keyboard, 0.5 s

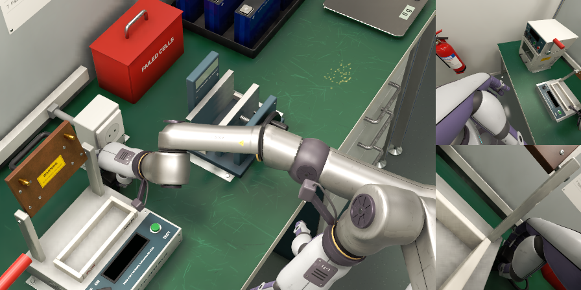R -266 1369 978, -23 93 29, -83 -34 43, 34, tips 16 27 137, 25 78 138, 6 76 138, -11 31 88. L 87 1002 548, -20 78 60, 51 -44 74, 106, tips 17 12 136, 28 -115 137, 6 -116 138, -18 -116 134. Camera 2227, -1 79 62, 100 1 0

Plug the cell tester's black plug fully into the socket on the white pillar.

R> d1 x17 thumb 1 11 -4 index -1 -15 -2 middle 0 -1 -3 ring 0 -2 -6
